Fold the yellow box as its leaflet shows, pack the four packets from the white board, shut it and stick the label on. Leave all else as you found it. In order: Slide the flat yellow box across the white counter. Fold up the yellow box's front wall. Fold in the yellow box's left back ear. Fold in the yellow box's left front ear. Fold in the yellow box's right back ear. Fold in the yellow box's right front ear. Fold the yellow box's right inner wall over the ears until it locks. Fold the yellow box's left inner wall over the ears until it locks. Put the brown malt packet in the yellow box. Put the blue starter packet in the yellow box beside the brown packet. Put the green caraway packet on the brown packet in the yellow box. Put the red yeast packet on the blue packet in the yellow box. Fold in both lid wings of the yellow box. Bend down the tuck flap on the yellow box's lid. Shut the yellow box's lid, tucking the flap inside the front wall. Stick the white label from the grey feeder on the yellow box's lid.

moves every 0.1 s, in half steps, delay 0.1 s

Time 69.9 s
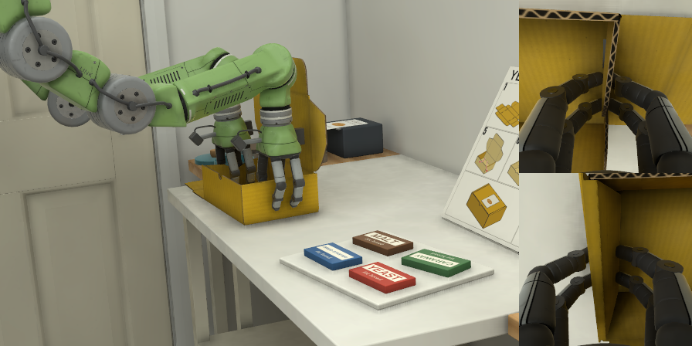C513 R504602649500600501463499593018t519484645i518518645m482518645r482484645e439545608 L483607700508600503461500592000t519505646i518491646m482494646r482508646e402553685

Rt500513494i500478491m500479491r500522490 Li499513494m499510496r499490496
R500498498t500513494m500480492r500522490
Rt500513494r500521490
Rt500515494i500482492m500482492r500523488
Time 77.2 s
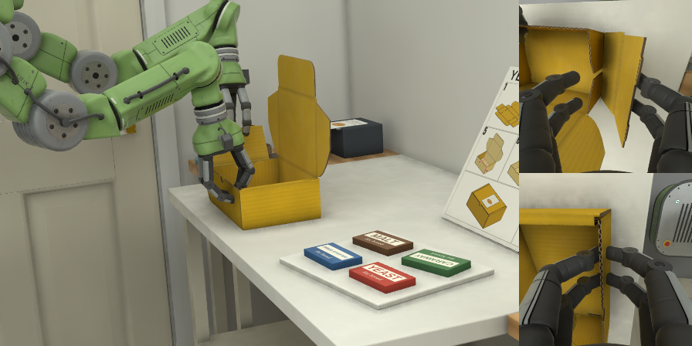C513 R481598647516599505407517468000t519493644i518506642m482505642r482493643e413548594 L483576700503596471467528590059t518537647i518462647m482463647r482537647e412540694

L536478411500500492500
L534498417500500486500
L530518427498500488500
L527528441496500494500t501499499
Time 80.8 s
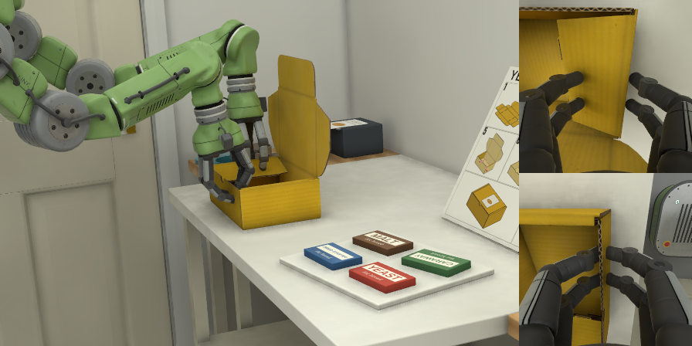C513 R481598647516599505406517469000t519494644i518506642m482506642r482493643e413548595 L490596690502600493470507595053t519535647i518466646m482465647r482534647e413545685

L498546502516500504500m500501500
L498528502
L498514502t500497500m500501500r500497500
L498504504t500495500m500500499r500495500
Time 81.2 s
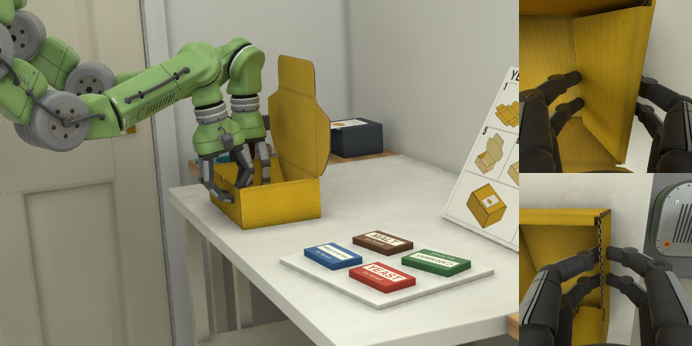C513 R481598647516599505406517469000t519493644i518506642m482506642r482493643e413548595 L490602690500600500470500596054t519534647i518464647m482465647r482534647e413546683

Lt500495500m500499500r500495500
L498500504t500495498i500510498m500510498r500492498
L498500504i500511498
L498500504t500495499i500512498m500512499r500493499
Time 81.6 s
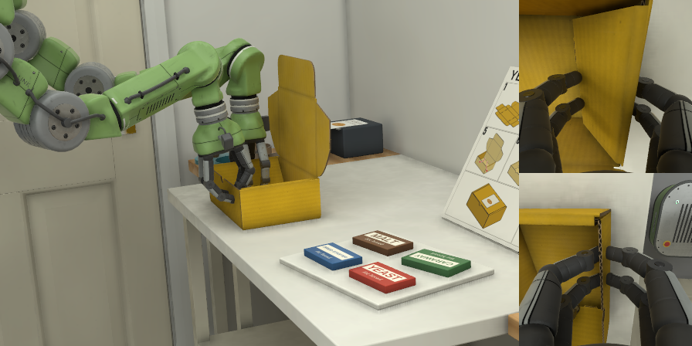C513 R481598647516599505406517469000t519494644i518506642m482506642r482493643e413548595 L489603691500600500470500596044t519529646i518469646m482470646r482528646e413547683

L498498504t500494499i500509499m500509499r500491499
L498498504t500493499i500508499m500509499r500490498
L498498504t500492498i500509498m500510498r500488497
L498498504t500491498i500510498m500510498r500487497
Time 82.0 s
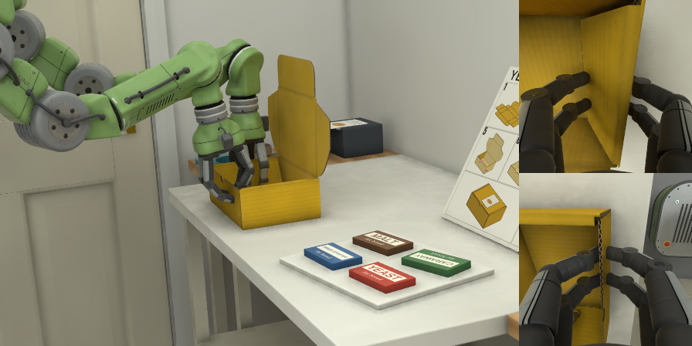C513 R481598647516599505406517469000t519494644i518506642m482506642r482493643e413548595 L489603692500600500470500596032t519524645i518476645m482477645r482524645e412547684

L498498504t500490498i500510498m500511498r500486497
L498498502t500490498i500510498m500511497r500486496
L500498502t500490497i500510497m500512496r500485495
L500498502t500489497i500511497m500512496r500484495
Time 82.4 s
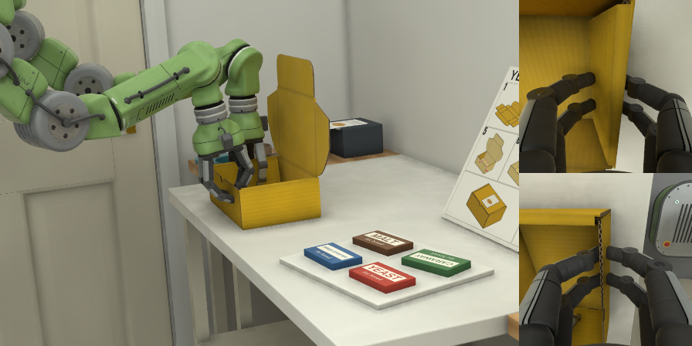C513 R481598647516599505406517469000t519494644i518506642m482506642r482493643e413548595 L489603693500600500470500596021t519519645i518481645m482482645r482519645e412547684

L498498502i500512496m500514495r500483494
L498498502t500489496i500513495m500515494r500483493
L498498502t500489496i500515495m500516494r500482493
L498498504t500488495i500516494m500518493r500481492
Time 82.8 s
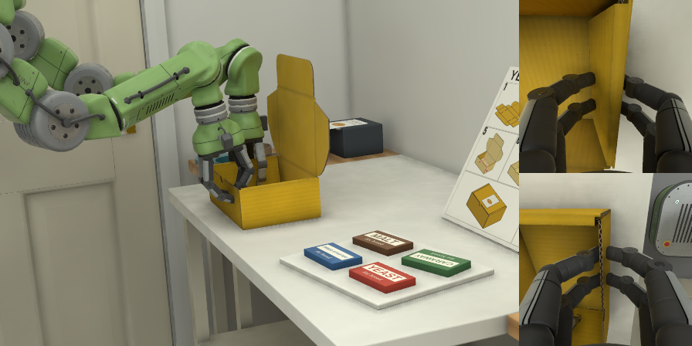C513 R481598647516599505406517469000t519494644i518506642m482506642r482493643e413548595 L488603693500600500470500596019t519517645i518482645m482482645r482517645e412547684

Lt500488495i500518494m500519493r500480492
L498498504t500487495i500519493m500520492r500480491
Lt500487494i500520492m500522491r500479490
R496514498 Lt500486493i500521491m500522490r500478489
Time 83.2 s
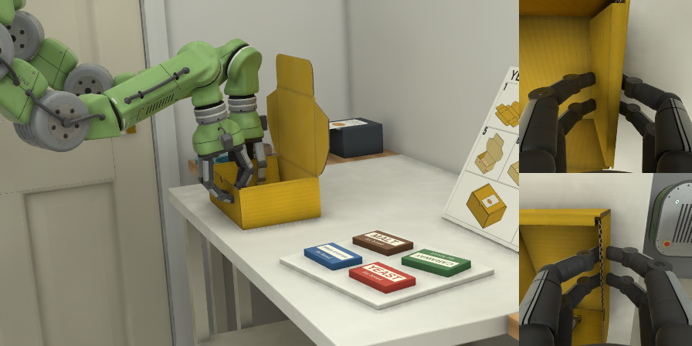C513 R481598647516599505406517469000t519494644i518506642m482506642r482493643e413548595 L488603694500600500470500596015t519515645i518484644m482484644r482515644e412547685

L500498502m500521490r500478489
Lt500487494r500478490
Li500513494m500515493r500481491
Lt500488494i500514493m500516492r500480490
Li500515493m500518492r500479489
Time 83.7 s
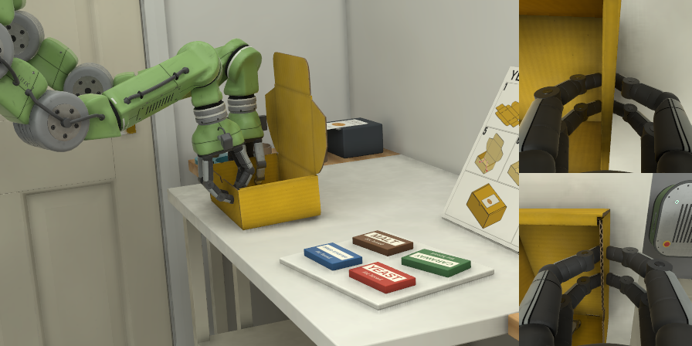C513 R481598647516599505406517469000t519494643i518506642m482506642r482493643e413548595 L488603695500600501470499595004t519511643i518491642m482491642r482510642e412547685

Lt500490495i500513494m500515493r500481491
L500502498t500494497i500507497m500509496r500487494
L500508500t500497499i500502500m500505498r500492497
L498512500t500499500i500499501m500502499r500495498
L496512500t500501501i500497501m500501500r500497499
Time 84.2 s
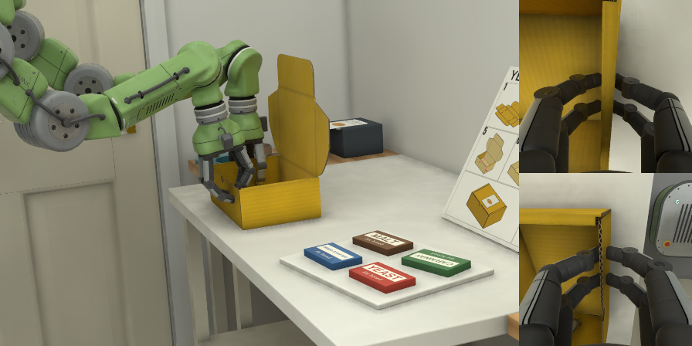C513 R481598647516599505406517469000t519494644i518506642m482505642r482493643e413548595 L488604695501600501470500596006t519511643i518489643m482490643r482511643e412547685

L496510500t500502501i500496501m500499500r500499500
Lt500503501m500498501r500501501
Lt500498500i500504499m500504500r500497500
Li500505499m500504500
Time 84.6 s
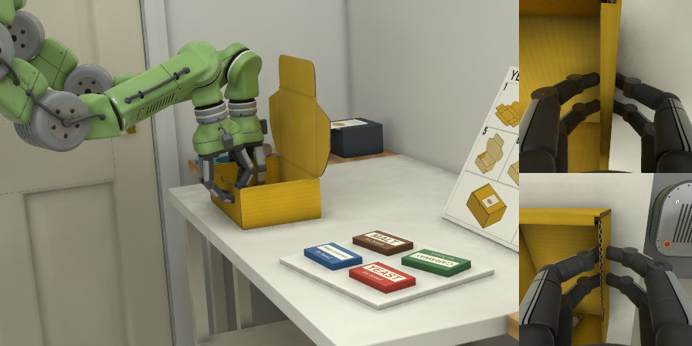C513 R481598647516599505406517469000t519494644i518506642m482505642r482493643e413548595 L488605695500600500470500596011t519513644i518487644m482488644r482512643e412548685

Lt500498500i500504500m500503500r500497500
Lt500499500m500503500r500497500
hold
L496500502m500502499
hold
L498502502i500502499
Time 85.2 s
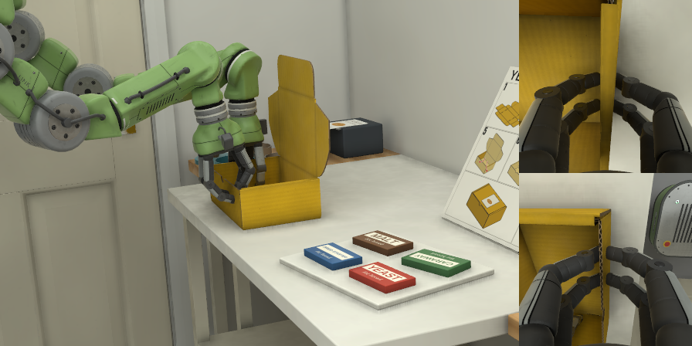C513 R481598647516599505406517469000t519494644i518506642m482505642r482493643e413548595 L488605695501600500470500596008t519512644i518488645m482488644r482511644e411548685

Lr500498499
hold
Rt500509496i500487494m500488494r500514493 Li500501500m500501500r500499500
Rt500501500i500499500m500499500r500501500 Lt500501500i500501500m500501500r500500501
Rt500499500i500501500m500501500r500499500 Li500499500m500499500r500501500
Rt500499500i500501500m500501500r500499500 Lt500502500i500498500m500498500r500502500
Rt500499499i500502500m500502500r500500499
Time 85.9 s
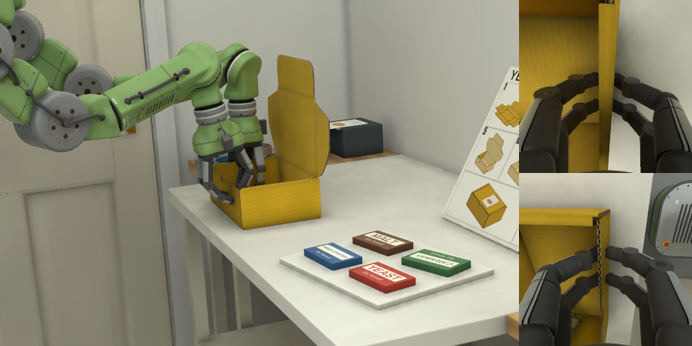C513 R481599647515599505406516468001t519491644i518507643m482507643r482490644e413548595 L488605695500600500470500596010t519513644i518487645m482487644r482512644e411548685

Rt500498499i500503500m500503500r500499499
Rt500497499i500503500m500504500r500498500
Rt500498500m500502500
Ri500501500
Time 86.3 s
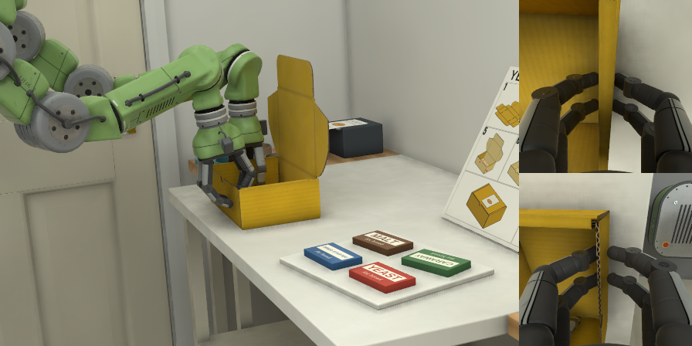C513 R480600647515599505406516468006t519488643i518510643m482510643r482488644e413548594 L488605695500600500470500596012t519514644i518486645m482486645r482513645e411548685

Lt500501500i500499500r500501500
R500482500t500492502i500508503m500509503r500492502 L498484498t500508501i500492501m500493501r500509501
R498452500t500489502i500512503m500512503r500489502 L498456498t500511502i500489502m500489502r500512502
R500432498500502500500t500491502i500510503m500511503r500491502 L498426496t500510502m500490502
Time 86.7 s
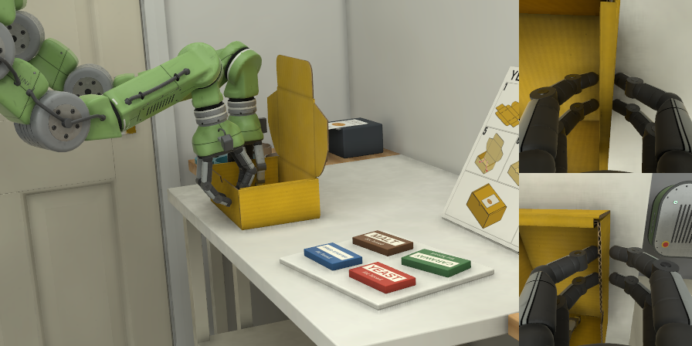C513 R481595647515599505406516468019t519481645i518517645m482517645r482482645e413547595 L488601695500600500470500596025t519521645i518480646m482480645r482520646e411547685

R500432494500508502500t500490501i500512501m500512501r500489501 L496404496i500494501m500493501r500506501
R512442482502528506500t500487501i500514501m500515501r500486501 L494402502502506500500t500504500i500496500m500495500r500504500
R527460463504558510500t500483501i500518501m500518501r500483501 L492418510504518498500i500497500m500497500r500503500
R541472447506584512500t500482500i500519500m500519500r500481500 L485434526508538494500
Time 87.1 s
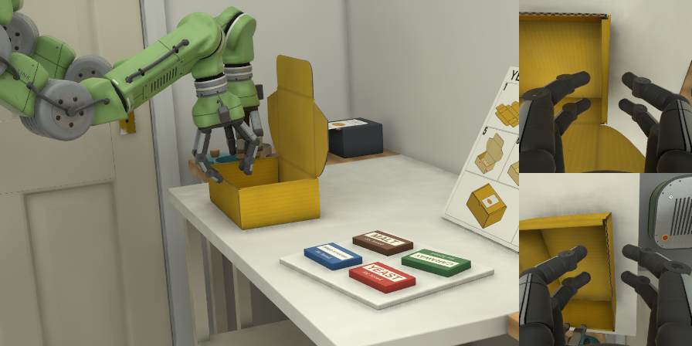C513 R483583643512599504401513489051t519466647i518533647m482533647r482467647e417543596 L487582696502600502476499597038t519527646i518473646m482473646r482526646e412542685

R545482441506596512500i500513500m500513500r500487500 L475446547514562488500
R543488445504596510500 L465450563516580484500r500501500
R537494455504586508500i500503500 L462452571516588484500
R533498465502576504500 L468452581514586486500
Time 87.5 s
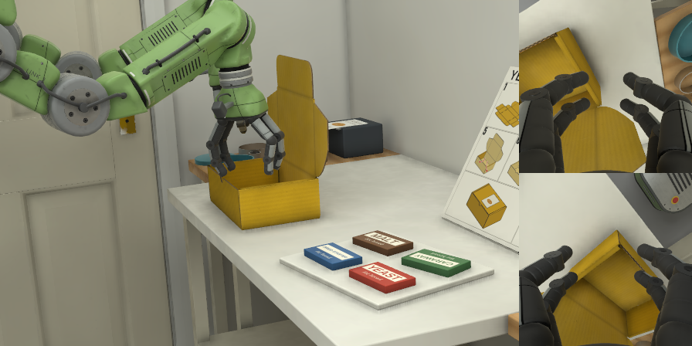C513 R492581632506600502416504554076t519454646i518545647m482546647r482455647e423542597 L482572708516598507527489596039t519528646i518473646m482473646r482528646e403541687

R531502471500574504500 L480454590510580490500
R531504473500578504500 L500456606506576492500
R533504475502580504500 L523458626504576494500
R533506477502580504500 L535458635504576494500
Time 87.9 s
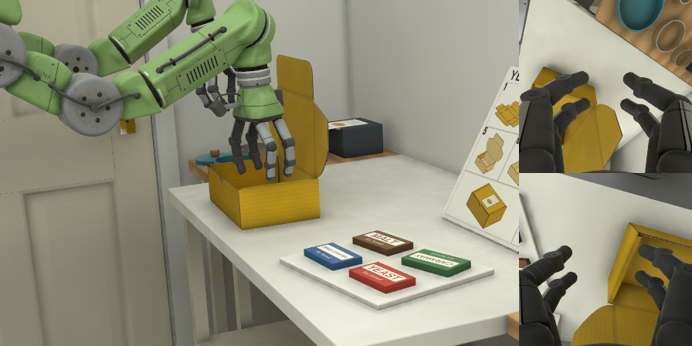C513 R499581626504600501457501591076t519454646i518546647m482546647r482454647e430543597 L482562730525597499573482566039t519528646i518473646m482473646r482528646e405534697

R532504479500578504500 L537458635504574494500
R528504479500574504500 L526468601502554494500
R524502479500570504500 L511480550502526496500
R516500482500552502500
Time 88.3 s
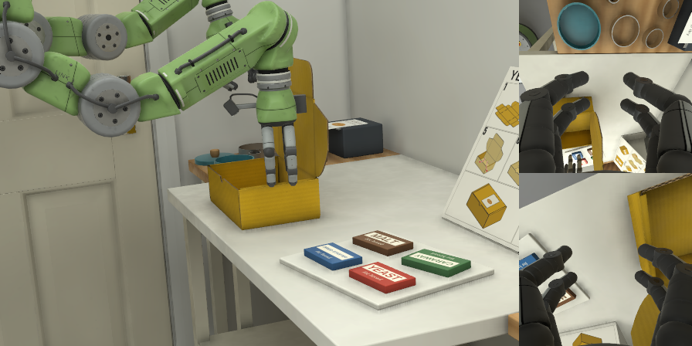C513 R506583623500600500511500599076t519454646i518546647m482546647r482454647e436544598 L488556751526596490592479533039t519528646i518473646m482473646r482528646e414522712

R506498488502526500500
hold
hold
hold
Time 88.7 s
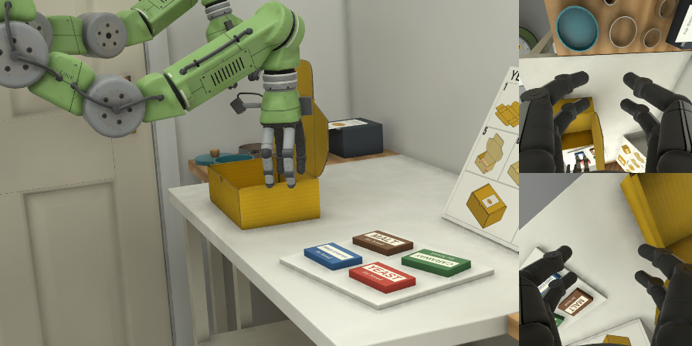C513 R507583621500600500523500597076t519454646i518546647m482546647r482454647e437544597 L487556750526596491592478533039t519528646i518473646m482473646r482528646e414523712

hold
B500499500
B500491500
R498498496500500500500 B500477500
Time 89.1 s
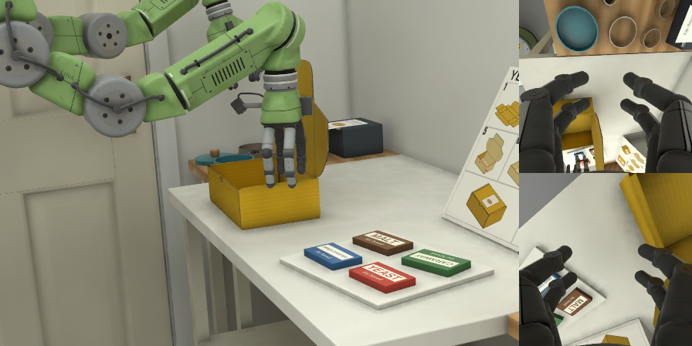C513 R507583621500600500522500597076t519454646i518546647m482546647r482454647e437544596 L488556750526596491592478533039t519528646i518473646m482473646r482528646e414523711

R500500492 B500462500
L504494484502502500500 B500452500
B500449500
B500452500
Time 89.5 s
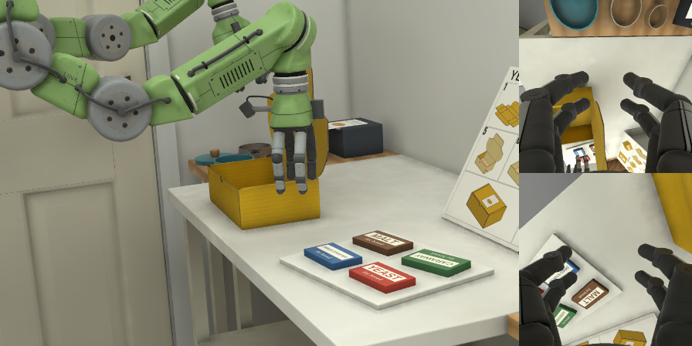C513 R513583602500600500522500597076t519454646i518546647m482546647r482454647e443544579 L494556732526596491592478532039t519528646i518473646m482473646r482528646e420523694

B500462500
B500477500
hold
hold
